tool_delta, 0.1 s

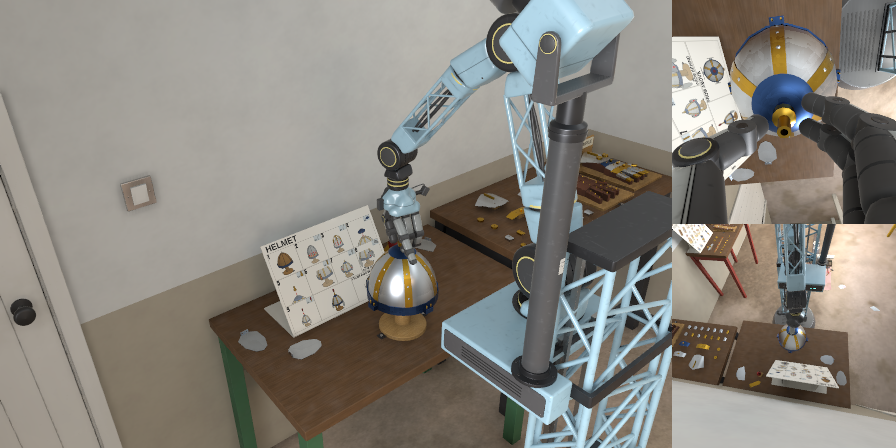R 130 884 1463, 0 100 0, 43 0 -90, 34, tips 0 -30 176, 30 27 178, 0 27 178, -30 125 157. Base. Camera 1200, -3 49 87, 100 6 0

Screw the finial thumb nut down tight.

R501500499500500500498t500502500i500498500m500498500r500500500
